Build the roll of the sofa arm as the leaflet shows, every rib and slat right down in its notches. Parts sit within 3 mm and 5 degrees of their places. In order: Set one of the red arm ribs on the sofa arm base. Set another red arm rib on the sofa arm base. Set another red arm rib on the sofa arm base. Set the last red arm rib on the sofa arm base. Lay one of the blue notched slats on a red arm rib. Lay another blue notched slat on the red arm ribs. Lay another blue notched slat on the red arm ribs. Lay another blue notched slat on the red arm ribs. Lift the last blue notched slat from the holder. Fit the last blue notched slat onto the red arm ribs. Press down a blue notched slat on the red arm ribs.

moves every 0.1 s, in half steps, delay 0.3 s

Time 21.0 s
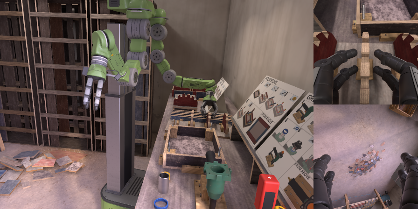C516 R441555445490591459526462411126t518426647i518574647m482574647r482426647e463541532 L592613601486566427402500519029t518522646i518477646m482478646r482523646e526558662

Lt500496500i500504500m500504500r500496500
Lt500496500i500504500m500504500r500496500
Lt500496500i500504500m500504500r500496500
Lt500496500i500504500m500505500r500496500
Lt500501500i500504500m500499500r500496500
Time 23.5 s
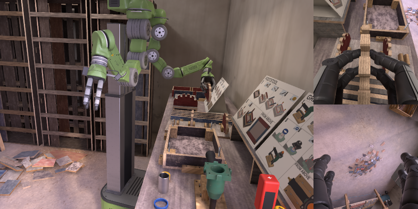C516 R441555444490591459526463411126t518426647i518574647m482574647r482426647e463542532 L592574631497567426400501505007t518510645i518487646m482488646r482511645e520551669

L488502611500472500500
L488502611502470501500e487498511
L488502611502470501500e494496515
L488500611500470500500e498492517
L489500612500470500500e500488521
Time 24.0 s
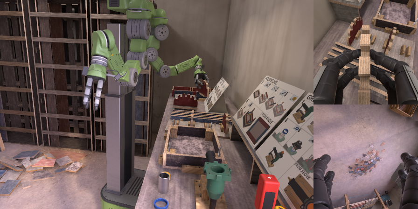C516 R441555444490591459526462411126t518426647i518574647m482574647r482426647e463541532 L589573660516566427402501479007t518510645i518487646m482488646r482511645e513550672

L488502611502470501500
L488502611502470501500
L488500611500470500500
L489500612500470500500
L489500610502470501500
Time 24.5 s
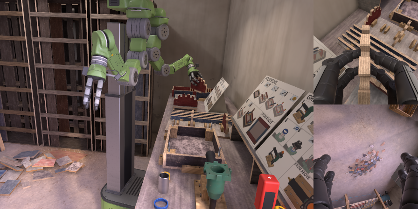C516 R441555445490591459526462411126t518426647i518574647m482574647r482426647e463541532 L586573690535567434412501453007t518510645i518487646m482488646r482511645e512548677

L489500610502470501500
L488500611500470500500e507504547
Re499504497 L488500611500470500500e505506550
L489500610502468501500
L490498611502468501500
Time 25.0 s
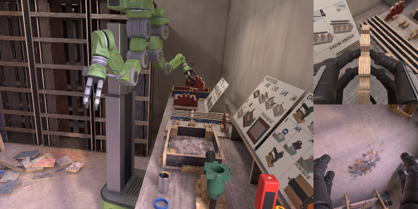C516 R441555445490591459526462411126t518426647i518574647m482574647r482426647e463541532 L583573719551567446427501431007t518510645i518487646m482488646r482511645e513546687

L489500610503470499500i500545466r500458468
L489500610503470499500
L489500610503468499500
L489498610502468501500
L489500610502468501500
